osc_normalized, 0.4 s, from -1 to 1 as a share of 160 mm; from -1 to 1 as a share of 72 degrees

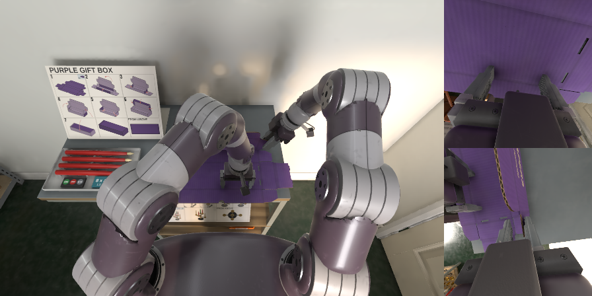R 499 -167 107, 1 43 -90, 100 1 2, 26. L 374 -54 15, 0 0 -100, 0 -100 0, 92. Base. Head 0 55. Camera 13 0 768, 57 0 -82, 0 -100 0

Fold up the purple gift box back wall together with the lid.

[0.108, 0.005, -0.138, 0.000, 0.000, 0.000, 0.45, 0.000, 0.000, 0.000, 0.000, 0.000, 0.000, -0.98, 0.000, 0.000, 0.000, 0.000, 0.000]
